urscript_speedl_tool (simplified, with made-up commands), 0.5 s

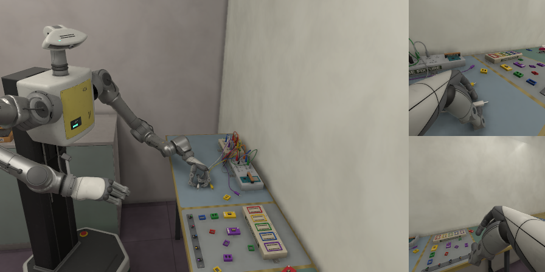R -220 620 861, 57 67 47, 81 -38 -44, 8, tips 17 33 122, 19 68 124, 7 46 80, -11 44 71. L 20 897 1339, -5 79 -61, -100 -1 7, 9, tips 17 -33 122, 18 -69 123, 7 -47 80, -11 -43 71. Base. Camera 901, 2 42 91, 100 -5 0

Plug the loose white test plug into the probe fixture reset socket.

right: speedl(in_tool([0.000, 0.000, 0.000, 0.00, 0.00, 0.00]), a=5)
right: rq_move(235)
right: set_thumb([0.000, 0.000, 0.000])
right: set_index([0.000, 0.000, 0.000])
right: set_middle([0.000, 0.000, 0.000])
right: set_ring([0.000, 0.000, 0.000])
left: speedl(in_tool([-0.002, 0.000, 0.001, 0.00, 0.00, 0.00]), a=5)
left: rq_move(249)
left: set_thumb([0.003, -0.008, 0.000])
left: set_index([0.003, 0.008, 0.000])
left: set_middle([0.000, 0.000, 0.000])
left: set_ring([0.000, 0.000, 0.000])
set_base([0.000, 0.000, 0.000])
